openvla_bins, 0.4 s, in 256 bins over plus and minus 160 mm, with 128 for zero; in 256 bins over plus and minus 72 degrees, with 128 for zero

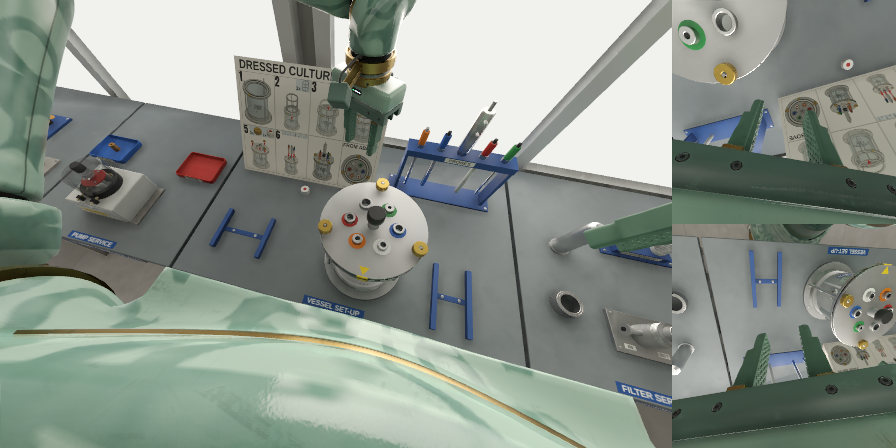R 306 16 243, -23 40 89, -97 -10 -21, 34. L 48 -160 433, 0 49 87, -72 -61 34, 45. Base. Head 15 62. Camera 1385, 0 -48 -88

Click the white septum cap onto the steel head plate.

128 128 128 128 128 128 79 84 134 188 128 119 111 104 128 128 128 128 128
